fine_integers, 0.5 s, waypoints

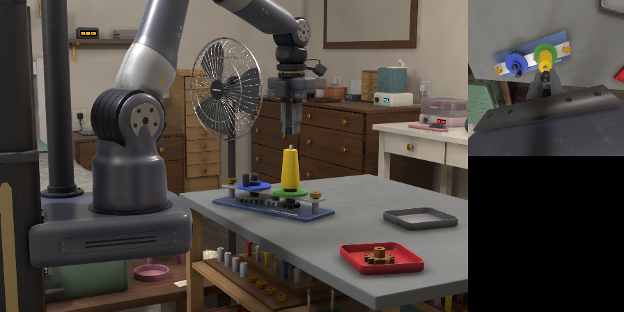R 472 178 204, 0 0 -100, 50 -87 0, 17. Base. Camera -139 -1289 389, 30 94 -16, 95 -30 -1
47150,17817,20366,30342,8073,30,1679,0,0,0

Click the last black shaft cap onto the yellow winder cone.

47089,17846,19585,30292,8292,122,37,-27,-8,3
